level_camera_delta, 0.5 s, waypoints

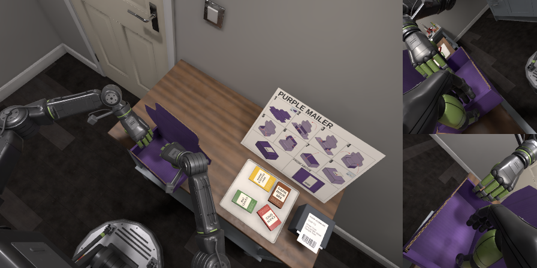R -46 877 281, 9 99 8, -79 2 62, 57, tips 15 11 124, 22 82 126, 4 84 126, -12 84 122, -27 86 109. L -188 885 366, 6 100 -4, -69 7 72, 18, tips 15 -31 124, 21 -64 125, 4 -63 125, -13 -64 121, -27 -65 109. Base. Camera 1810, 6 91 42, 100 -7 0

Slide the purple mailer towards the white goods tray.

R546462420497517503539t500478499i499523499m500522500r500522500l499518493 L500518500500500500487t500494500i500507500m500509500r500507500l500509500 B500500500
